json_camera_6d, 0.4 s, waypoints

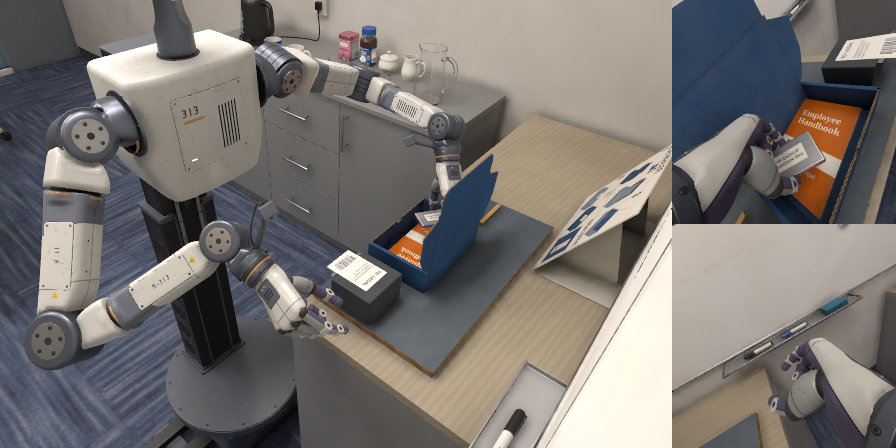R 4 150 777, 84 34 43, 14 62 -77, 27, tips 15 18 124, 16 76 125, 6 43 74, -10 40 66, -21 39 59. L 260 -21 1200, -13 79 60, -25 -61 75, 33, tips 14 -12 125, 15 -76 125, 7 -45 63, -10 -42 56, -22 -41 51. Camera 1663, 1 -78 -63
{"right": {"position": [0.004, 0.150, 0.777], "rotation": [0.529, -0.705, -0.472, 0.142, 0.623, -0.770], "gripper": 0.027, "thumb": [0.015, 0.018, 0.124], "index": [0.016, 0.076, 0.125], "middle": [0.006, 0.043, 0.074], "ring": [-0.010, 0.040, 0.066], "little": [-0.021, 0.039, 0.059]}, "left": {"position": [0.260, -0.021, 1.200], "rotation": [-0.960, 0.057, -0.274, -0.250, -0.614, 0.748], "gripper": 0.033, "thumb": [0.014, -0.012, 0.125], "index": [0.015, -0.076, 0.125], "middle": [0.007, -0.045, 0.063], "ring": [-0.010, -0.042, 0.056], "little": [-0.022, -0.041, 0.051]}}

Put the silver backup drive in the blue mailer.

{"right": {"position": [0.004, 0.150, 0.777], "rotation": [0.530, -0.705, -0.472, 0.142, 0.623, -0.769], "gripper": 0.027, "thumb": [0.015, 0.018, 0.125], "index": [0.016, 0.076, 0.125], "middle": [0.007, 0.044, 0.074], "ring": [-0.010, 0.040, 0.066], "little": [-0.022, 0.039, 0.059]}, "left": {"position": [0.255, 0.008, 1.215], "rotation": [-0.960, 0.053, -0.277, -0.251, -0.608, 0.753], "gripper": 0.019, "thumb": [0.017, -0.037, 0.121], "index": [0.018, -0.053, 0.120], "middle": [0.007, -0.045, 0.063], "ring": [-0.011, -0.042, 0.056], "little": [-0.021, -0.041, 0.051]}}
